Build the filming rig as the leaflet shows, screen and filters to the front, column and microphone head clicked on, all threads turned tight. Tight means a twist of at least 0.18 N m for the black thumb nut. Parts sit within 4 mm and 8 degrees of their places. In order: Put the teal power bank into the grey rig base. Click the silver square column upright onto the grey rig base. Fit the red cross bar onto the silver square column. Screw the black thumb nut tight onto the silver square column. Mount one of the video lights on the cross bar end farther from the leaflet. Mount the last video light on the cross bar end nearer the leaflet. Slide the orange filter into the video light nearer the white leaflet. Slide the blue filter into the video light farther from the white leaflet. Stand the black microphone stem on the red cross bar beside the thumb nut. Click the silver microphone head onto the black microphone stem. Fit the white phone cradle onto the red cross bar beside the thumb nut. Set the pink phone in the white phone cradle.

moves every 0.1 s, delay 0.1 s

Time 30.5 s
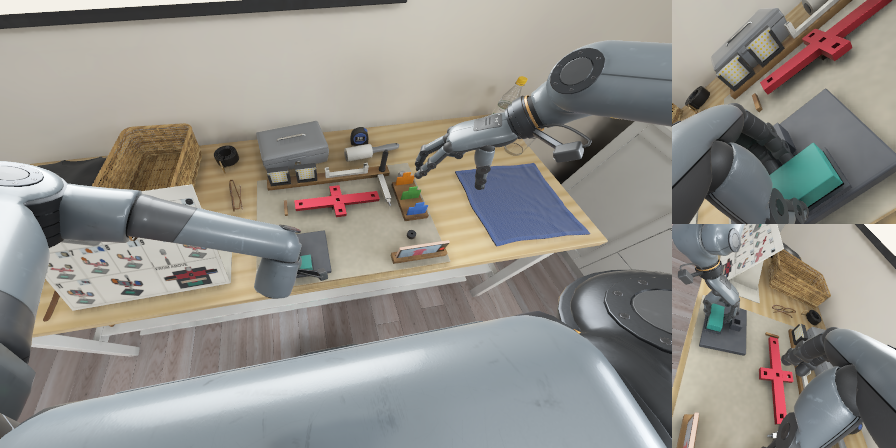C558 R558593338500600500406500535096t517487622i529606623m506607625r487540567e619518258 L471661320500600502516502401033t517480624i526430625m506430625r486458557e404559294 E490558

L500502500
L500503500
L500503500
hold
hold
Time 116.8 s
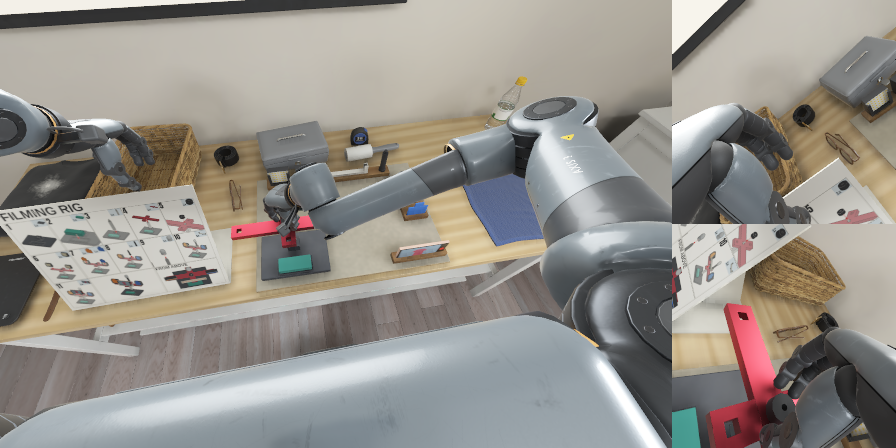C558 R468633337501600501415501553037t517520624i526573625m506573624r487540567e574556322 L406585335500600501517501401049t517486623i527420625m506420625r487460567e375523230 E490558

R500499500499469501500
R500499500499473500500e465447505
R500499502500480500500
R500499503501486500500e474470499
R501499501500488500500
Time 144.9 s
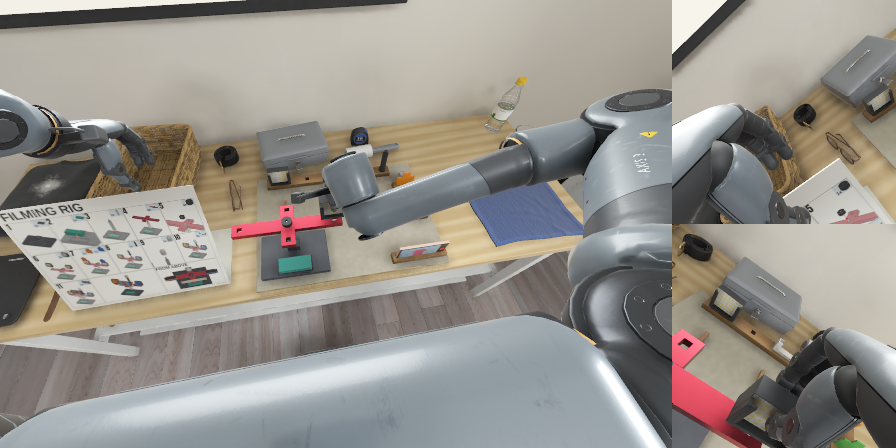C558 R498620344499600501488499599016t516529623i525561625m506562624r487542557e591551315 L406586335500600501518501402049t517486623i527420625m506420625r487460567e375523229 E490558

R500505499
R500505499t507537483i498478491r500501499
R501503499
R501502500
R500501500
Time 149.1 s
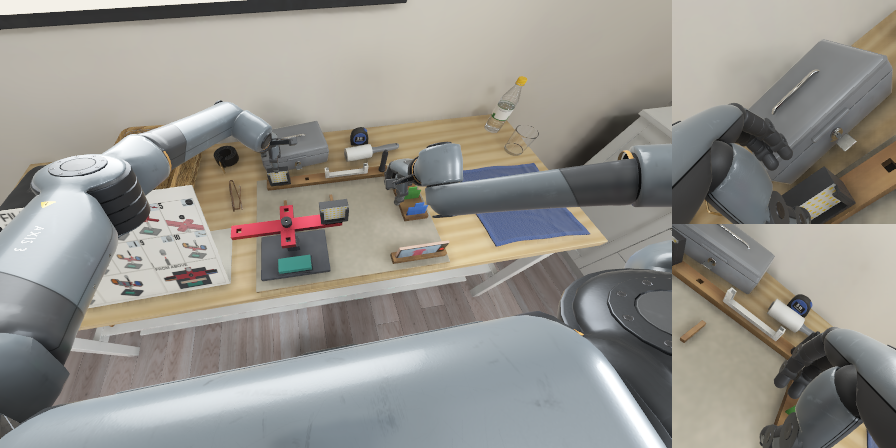C558 R543633360499600497484503599038t517519624i526574624m506574625r487540566e614542291 L450645402500600500517500401049t517486623i527420625m506420625r487460567e423564301 E490558

R542522516498500500500
R539522514
R529521510
R516518506
R506510503
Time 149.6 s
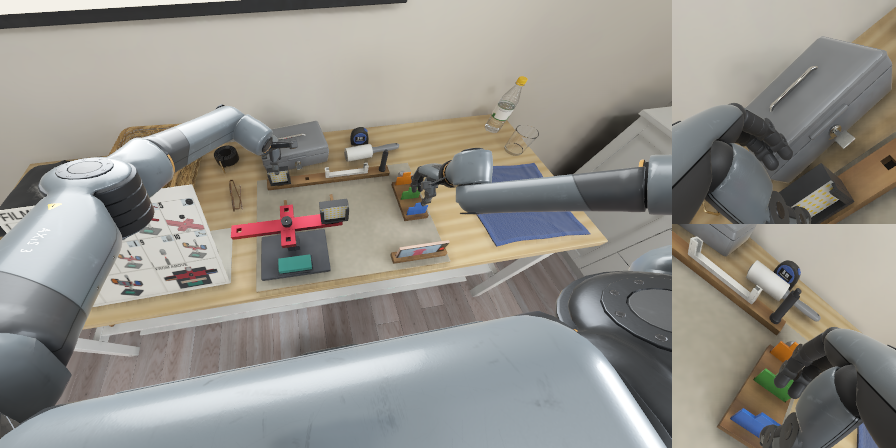C558 R564645367500600494484506599038t517519624i526574624m506574625r487540566e615544289 L450646402499600501517501401049t517486623i527420625m506420625r487460567e423565301 E490558

hold
R500499500
hold
hold
hold
L500507500t500494500i500505500m500505500
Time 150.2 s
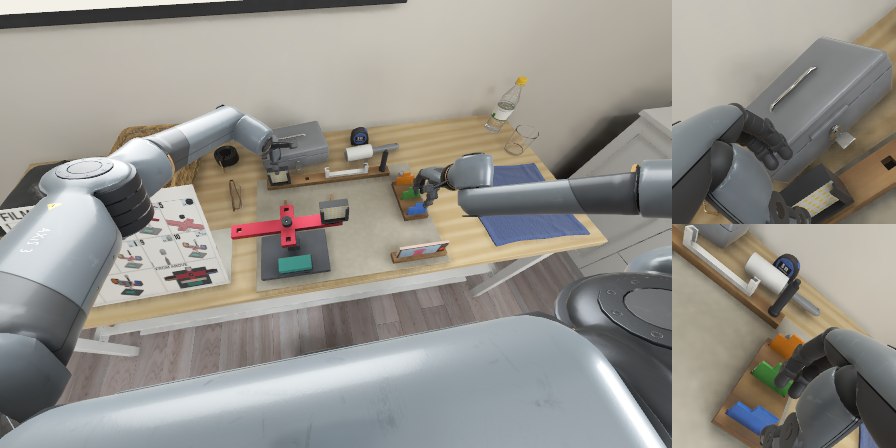C558 R566648368500600494484506599038t517519624i526574624m506574625r487540566e615545289 L450646402499600501517501401049t517486623i527420625m506420625r487460567e423565301 E490558

L500513501500501500500
L500515501i500505500m500505500
L499514500t500496500i499505500m500505500
L499512500t500497500i499506500m500505500
L500510500t500497500i499506500m500505500
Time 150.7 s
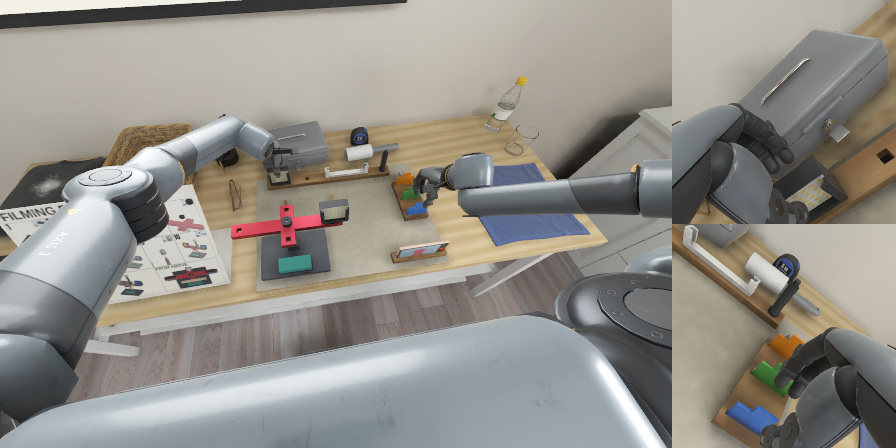C558 R566648368500600494484506599038t517519624i526574624m506574625r487540566e615545289 L450652402499600501516501401038t517480623i526426625m506426625r487460567e427569301 E490558

L500507500t500496500i499506500m500505500
L500505500t500496500i499506500m500505500
Lt500496500i499506500m500505500
Lt500496500i499506500m500505500
Lt500496500i499506500m500505500
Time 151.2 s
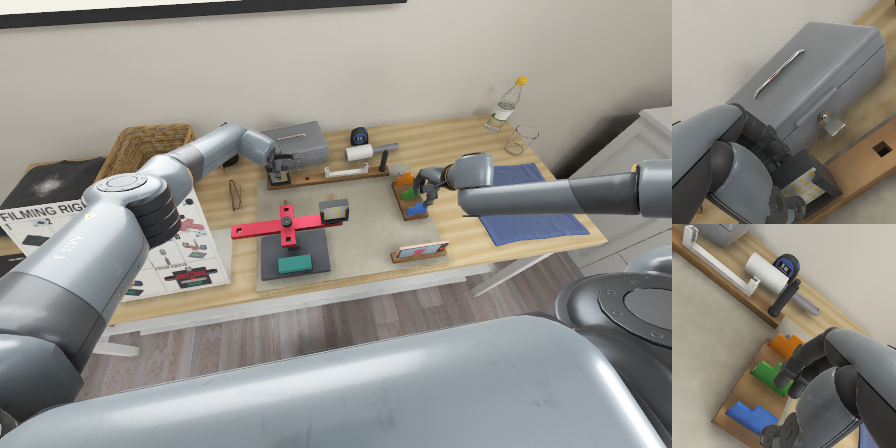C558 R566648368500600494484506599038t517519624i526574624m506574625r487540566e615545289 L450656402499600501516501401025t517476624i525435625m506433625r487460567e430571301 E490558

Lt500496500i500501500m500505500
L500497499t500501500m500506500
L500495499t501492498i499507498m500504498r500500499
L500492500t502477493i499515495m500509495r500500497
L500490500t504463485i498520492m500514491
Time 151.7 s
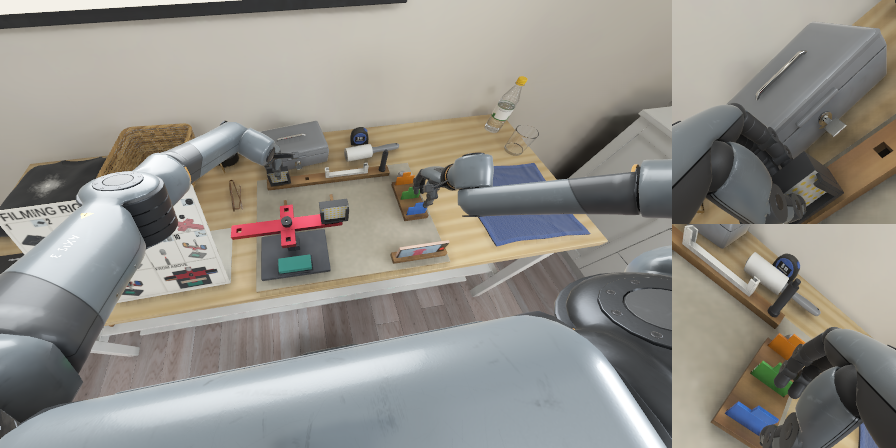C558 R566648368500600494484506599038t517519624i526574624m506574625r487540566e615545289 L450655402499600501516501401019t517475624i525438625m506439625r487460567e429570301 E490558

L500490500t505461483i498520492m500516492r500500497
L500491500i498521492m500517492r500500497
L500494500i498521491r500500497
Lr500500497
Lm500518491r500500497
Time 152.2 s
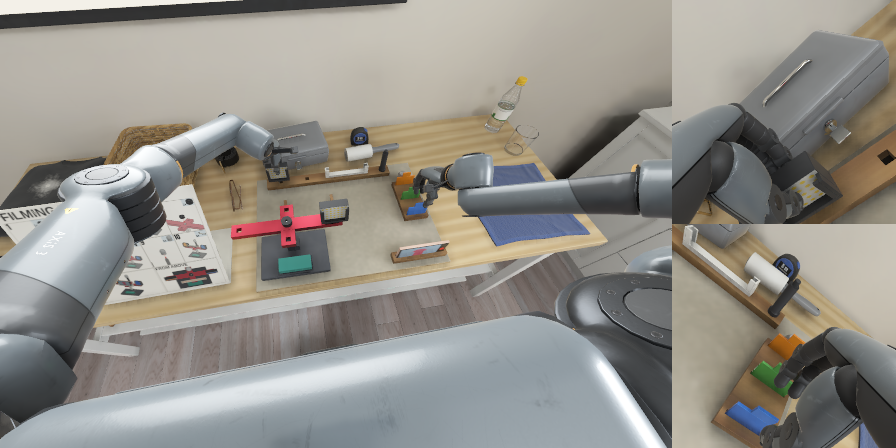C558 R566647368500600494484506599038t517519624i526574624m506574625r487540566e615545289 L450651402499600501516501401015t516471623i525439625m506439624r487460562e426567301 E490558

hold
L500498499r500499497
L499491495
L498483489
L496479477r500499499
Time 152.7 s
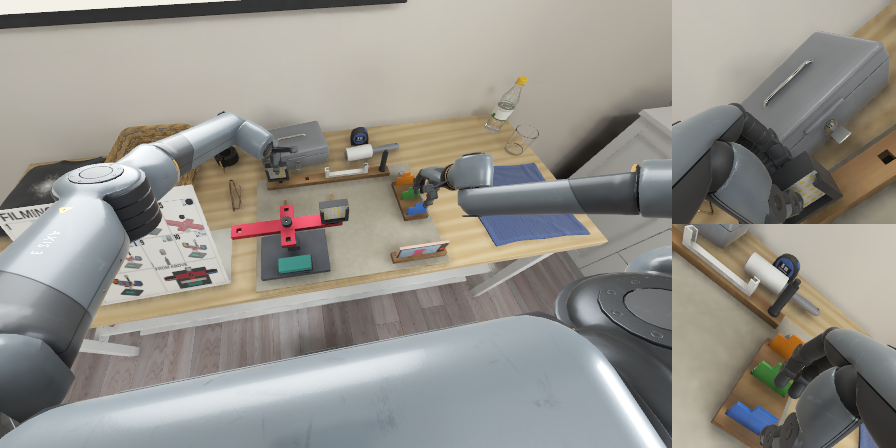C558 R566648368500600494484506599038t517519624i526574624m506574625r487540566e615545289 L450649401499600501516501401015t516471623i525440625m506439624r487459558e423566301 E490558

L493479465
L491480458499500499500
L491480456
L492480456
L492480456
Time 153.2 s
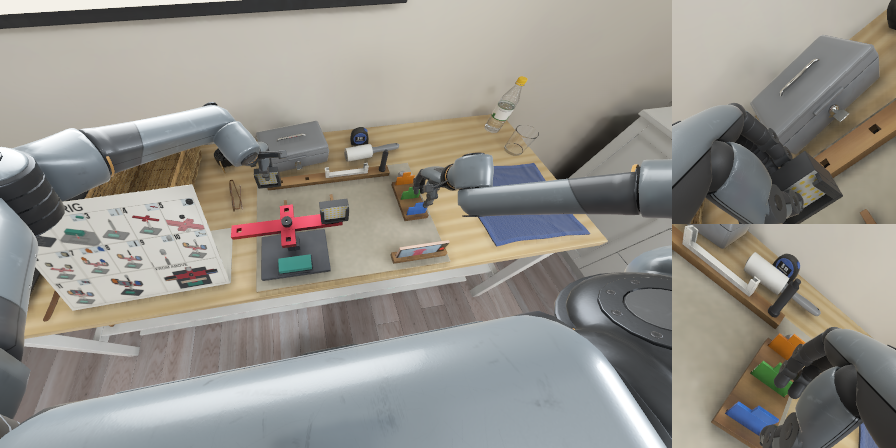C558 R566647368500600494484506599038t517519624i526574624m506574625r487540566e615545289 L446638383500600501516501401015t516471623i525440625m506439624r487458557e402553293 E490558

L492480456
L492479457498500499500
L492479457
L492479457
L492479456
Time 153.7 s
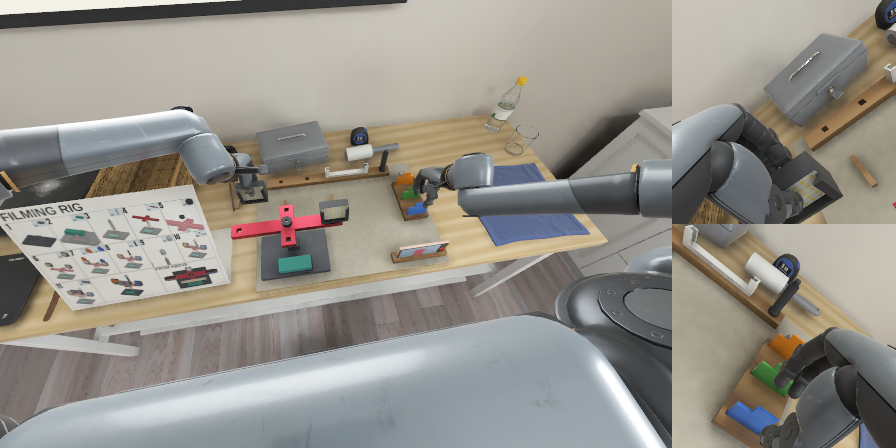C558 R566648368500600494484506599038t517519624i526574624m506574625r487540566e615545289 L442627359501600501516501401015t516471623i525440625m506439624r487458557e386542278 E490558

L492480457
L492482460
L493486464
L495497476499500499500
L498508489
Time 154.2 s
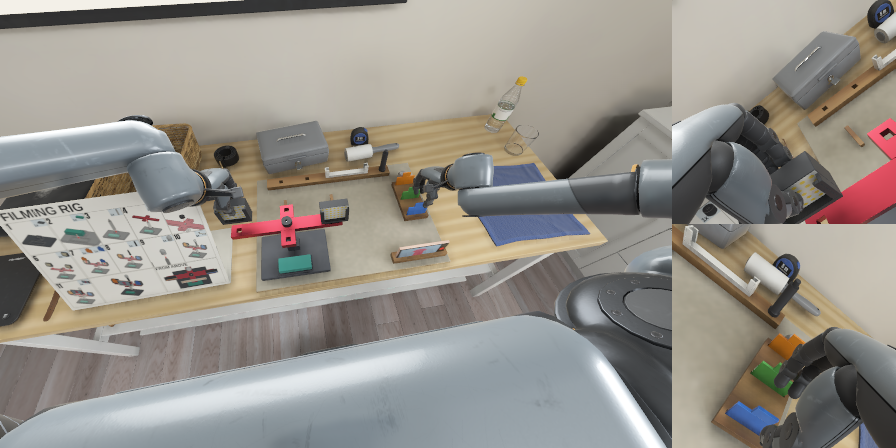C558 R566647368500600494484506599038t517519624i526574624m506574625r487540566e615545289 L438618339501600501516500401015t516471623i525440625m506439624r487458557e377533260 E490558

L500509497
L500504500
hold
hold
hold
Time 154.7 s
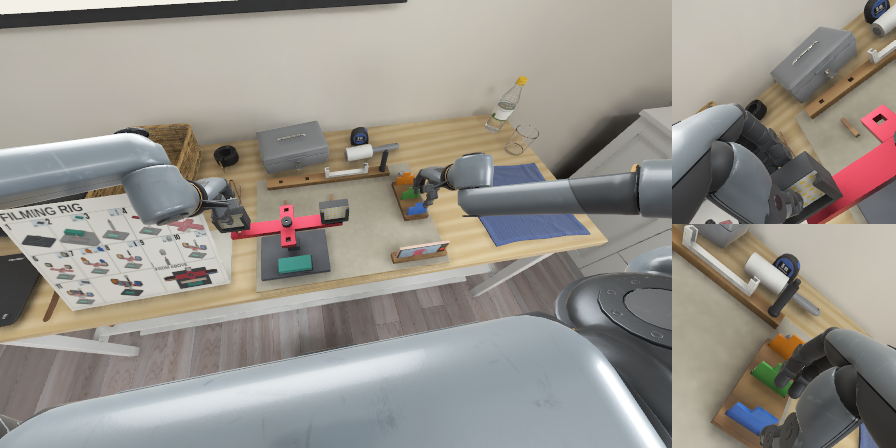C558 R566648368500600494484506599038t517519624i526574624m506574625r487540566e615545289 L437620334502600500516499401015t516471623i525440625m506439624r487458557e377534258 E490558

hold
L500503501
L500505501t507463483i498522490m500517491r500499499
L500505500
L500503500
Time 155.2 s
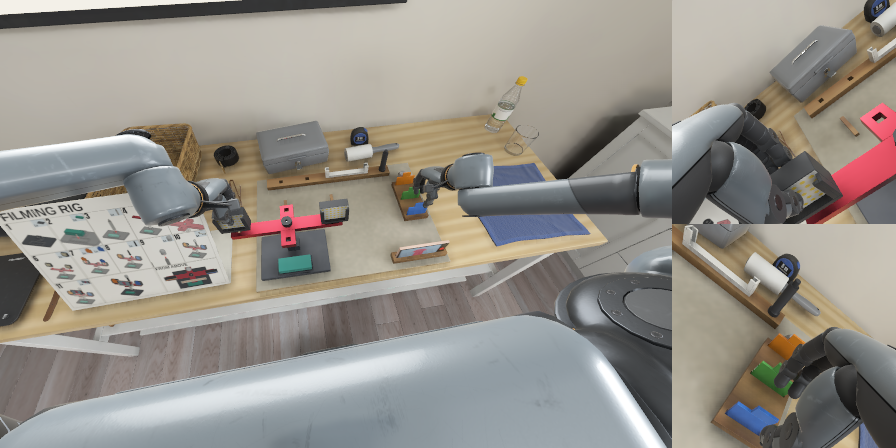C558 R566648368500600494484506599038t517519624i526574624m506574625r487540566e615545289 L437621334502600500516499401015t516471623i525440625m506439624r486458557e377534259 E490558

L499502500
hold
L500501499
L500501499
L500502500
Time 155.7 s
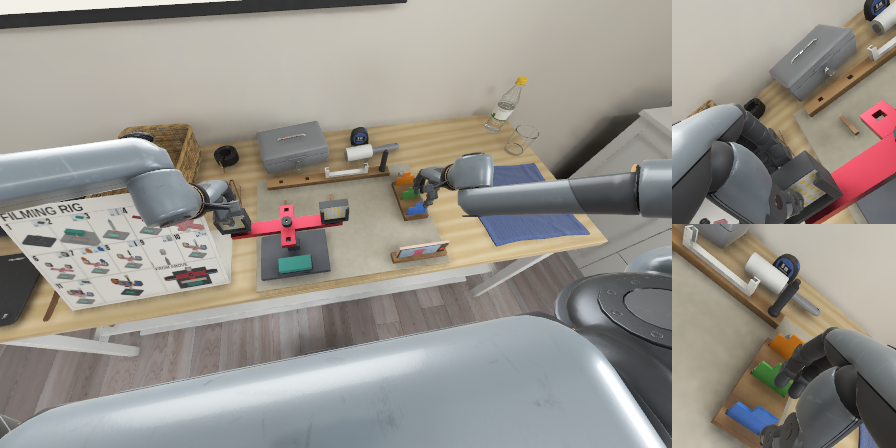C558 R566648368500600494484506599038t517519624i526574624m506574625r487540566e615545289 L437622334502600500516499401015t517471623i525440625m506439624r486457556e377535259 E490558

L500502500
hold
L500500500
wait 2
L500503500
L500507500
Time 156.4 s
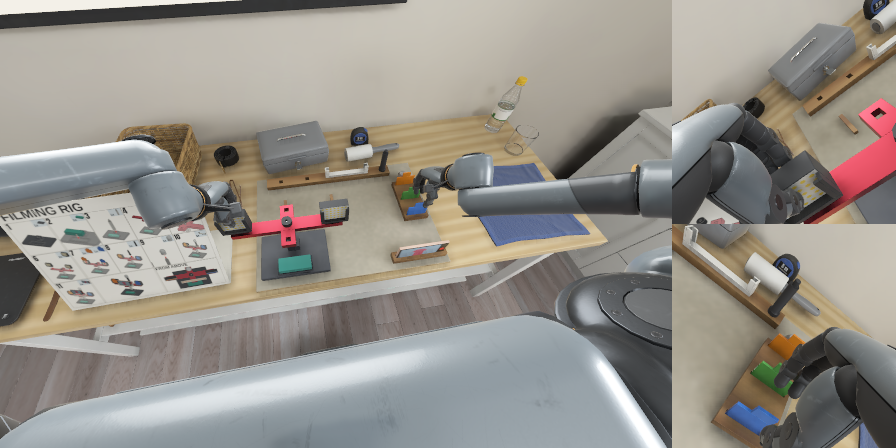C558 R566647368500600494484506599038t517519624i526574624m506574625r487540566e615545289 L437623334502600500516499401015t517471623i525440625m506439624r486457556e377535260 E490558

L500506500
L500503500
L500502500
hold
L500501500
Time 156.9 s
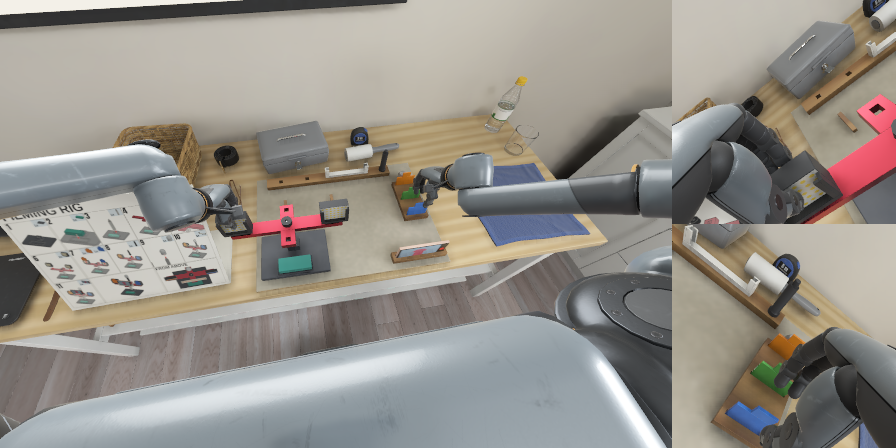C558 R566647368500600494484506599038t517519624i526574624m506574625r487540566e615545289 L437625334502600500516499401015t517471623i525440625m506439624r486457556e377537260 E490558

hold
R499500503t500503500i500498500m500497500 Lt505471489i499517493m500513494
R497499514t500505500i500496500m500495500 Lt501490497i500506498m500505498
R495498527t500505500m500495500 Lt500501500i500499500m500499500
R493497539t500504500i500496500m500496500 L500500500t500501500i500499500m500499500
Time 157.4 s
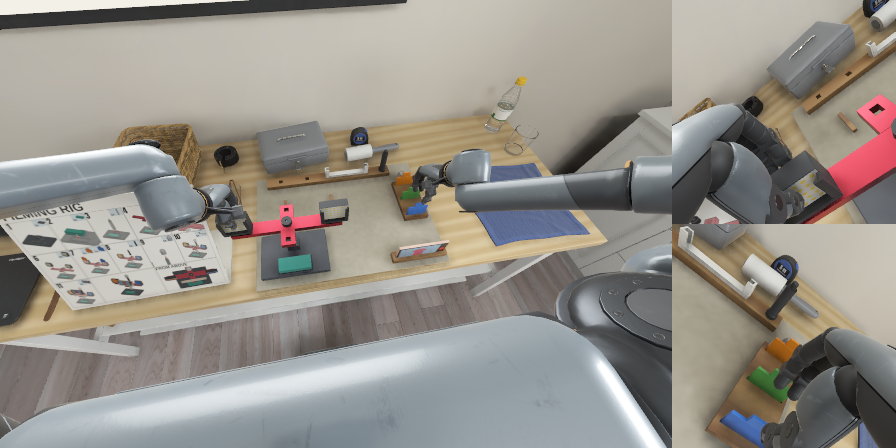C558 R565647373500600494484506599032t517522624i526572624m506571625r487540566e614546291 L437625334502600500516500401017t517472623i525439625m506439624r486457556e377537261 E490558

R492496547501500500500t500503499i500499500e478504530 L500500500t500501500i500498500m500498500
R492495548t501515497i499493499m500493498r500500498 Lt500501500i500498500m500498500
R493495544502500499500t500501500i500500501m500499500r500500501 L500499500t500504500i501493500m500494500r500501502
R494501532t501511498i500494499m500494498r500500499 L500492500t500510500i501488500m500489500r500501505
R497508520t500493501i500502500m500503501r500500501 L500484500i501489499m500489500r500501505
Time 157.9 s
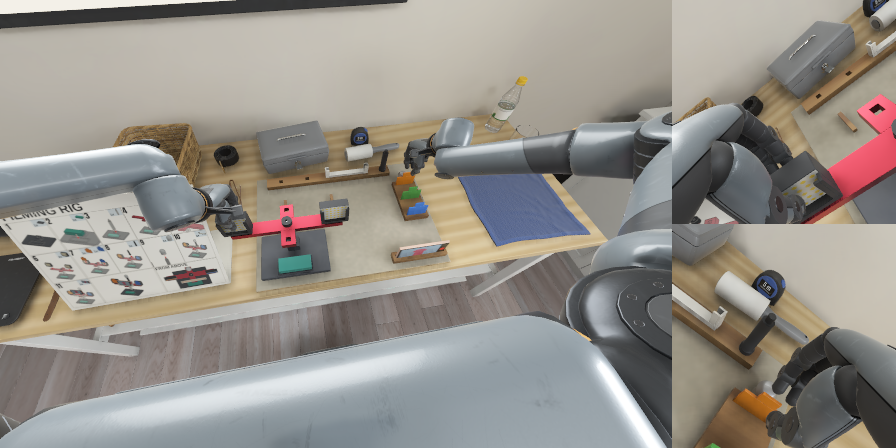C558 R562645396500600496484504599018t517531622i525567625m506565624r487540566e603548305 L437625334502600500516499401026t517476623i525434625m506434625r486457557e377536260 E490558

R500506509i500501500m500503501 L500480499t500504500m500493500r500501505
R501502502 L499480501r500501505
L492478510500497500500r500501505
Rt500499501 L483476520500493501500
L476476527500490501500r500501502
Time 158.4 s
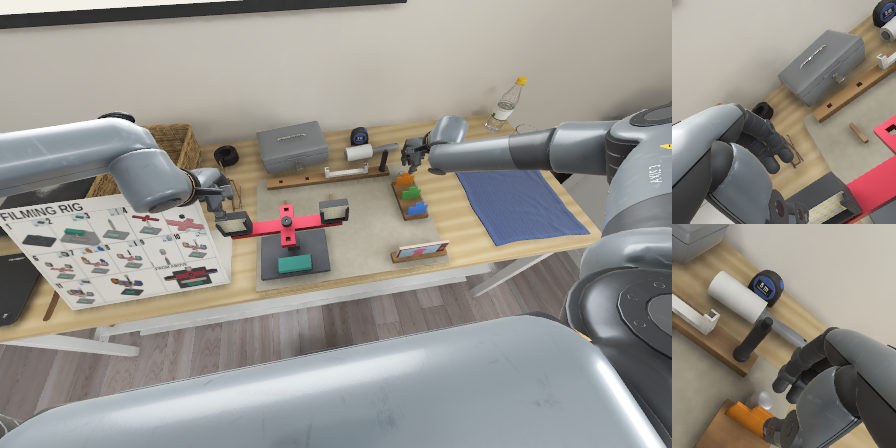C558 R561647400500600496484504599025t517526623i525568625m506568625r487540566e598551309 L434613337502600500520500402041t517482623i526424624m506425625r487459565e376532257 E490558

L472476532500489500500i500501500
L471476534500488500500e504493508
L471475534500488501500
L471474534500489501500
L471475534501489501500
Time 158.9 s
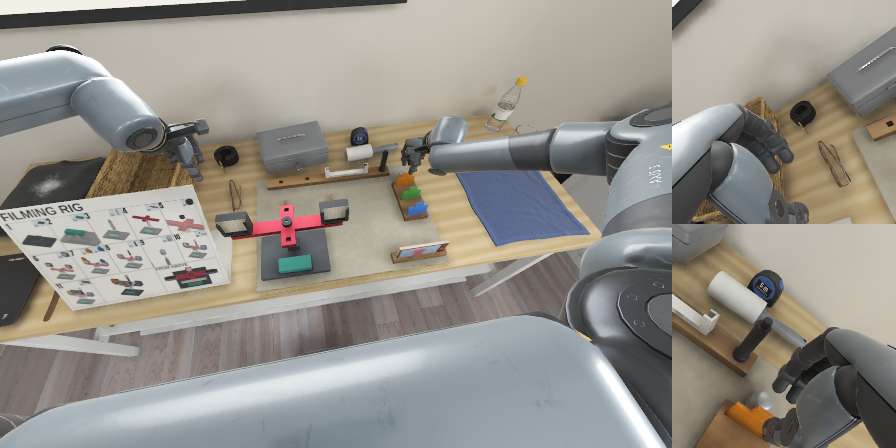C558 R561647400501600496484504599025t517526624i525568625m506568625r487540566e598551309 L419600355501600500540499408040t517482623i526425624m506425625r487460567e378529261 E490558

L471475534501488501500
L471475534501488501500
L472476532500489501500
L475480529500490501500
L482490522501492501500
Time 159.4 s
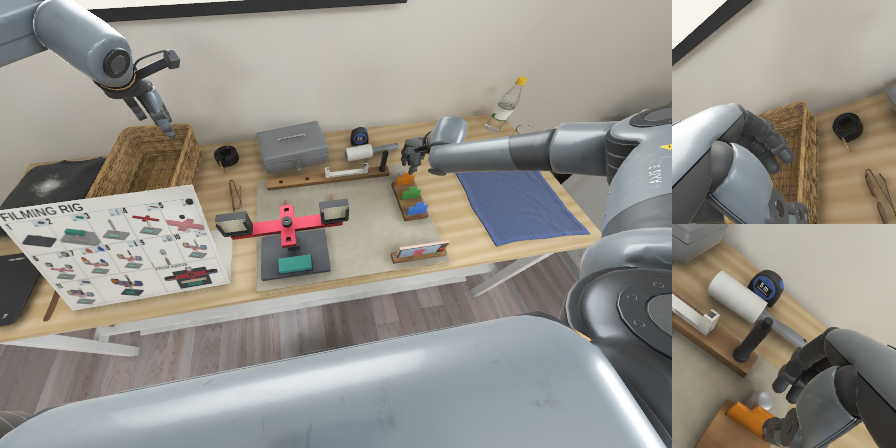C558 R561647400501600496484504599025t517526624i525568625m506568625r487540566e599551309 L404587372500600500558500418040t517482623i526425624m506425625r487460567e383528270 E490558

L488499514501495500500
L494502506
hold
hold
hold
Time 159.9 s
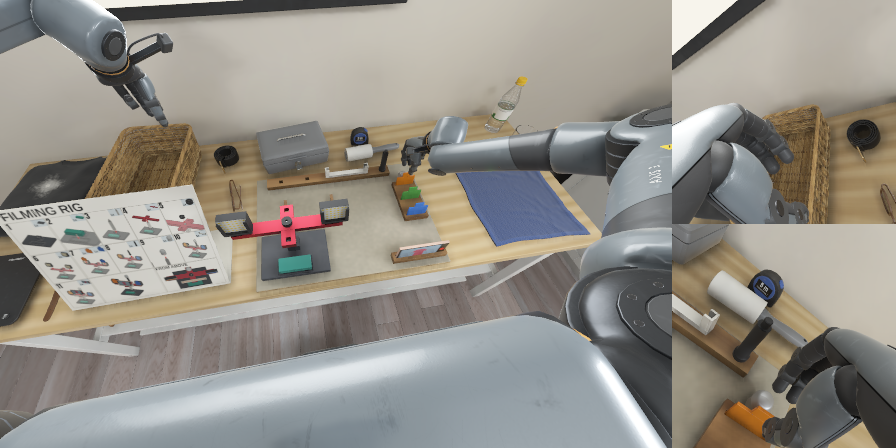C558 R561647400501600496484504599025t517526624i525568625m506568625r487540566e599551309 L398585379500600500564500423040t517482623i526425624m506425625r487460567e386529275 E490558

L500500500
R500503500t500506500i500495500m500495500
R499509500
R499513500500501501500t500506500i500495500m500495500
R500513499t500505500i500495500m500495500
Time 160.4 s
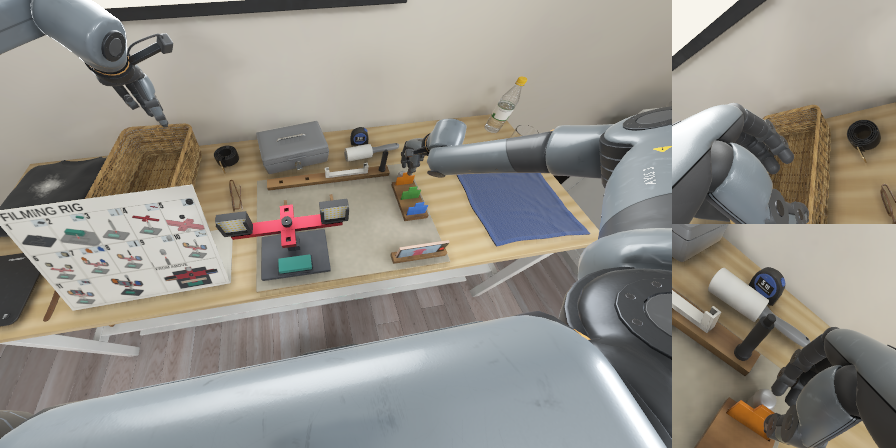C558 R561650400500600496484504599017t517531624i525564625m506563625r487540566e598552309 L398585379500600501564500423040t517482623i526425624m506425625r487460567e386529275 E490558

R500511499t500505500i500495500m500495500
R500509500t500505500i500495500m500495500
R500505501t500505500i500495500m500494500
Rt500505500i500495500m500494500
Rt500505500i499494500m500494500
